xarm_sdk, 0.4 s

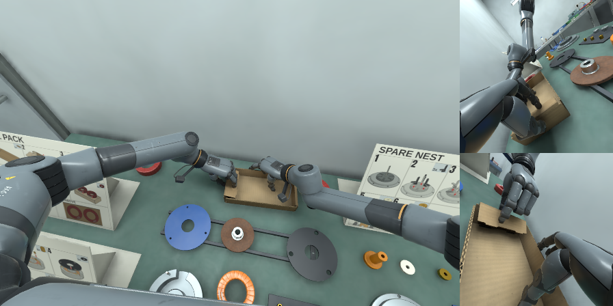R 558 -72 26, 18 18 -97, 66 70 25, 71, tips 16 -17 118, 28 97 126, 6 44 75, -13 40 67. L 499 53 51, -1 -31 -95, 3 95 -31, 12, tips 17 -27 124, 25 -66 125, 6 -44 75, -13 -41 67. Base. Head 6 52. Camera 122 9 718, 61 6 -79, 10 -99 0
right.set_servo_cartesian([557.7, -71.5, 26.3, 165.2, 0.6, 136.4])
right.set_gripper_position(628)
right.move_thumb(16.4, -17.3, 118.2)
right.move_index(28.1, 96.7, 125.6)
right.move_middle(5.6, 43.6, 74.8)
right.move_ring(-13.1, 40.2, 66.5)
left.set_servo_cartesian([499.2, 52.9, 51.0, -162.2, 0.1, 178.2])
left.set_gripper_position(106)
left.move_thumb(16.7, -26.5, 123.5)
left.move_index(25.3, -66.3, 125.2)
left.move_middle(5.6, -43.7, 74.8)
left.move_ring(-13.1, -40.6, 66.7)
base.move(0.0, 0.0, 0.0)
head.move(5.9, 52.1)

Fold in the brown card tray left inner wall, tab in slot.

right.set_servo_cartesian([558.9, -72.4, 25.2, 165.2, 0.6, 136.4])
right.set_gripper_position(614)
right.move_thumb(17.5, -16.7, 119.5)
right.move_index(28.1, 94.1, 126.6)
right.move_middle(5.6, 43.7, 76.6)
right.move_ring(-13.3, 40.4, 66.0)
left.set_servo_cartesian([500.4, 52.0, 49.8, -162.3, 0.0, 178.1])
left.set_gripper_position(102)
left.move_thumb(16.8, -26.6, 123.5)
left.move_index(25.1, -65.7, 124.7)
left.move_middle(5.6, -43.7, 74.2)
left.move_ring(-13.2, -40.6, 66.3)
head.move(5.8, 51.9)
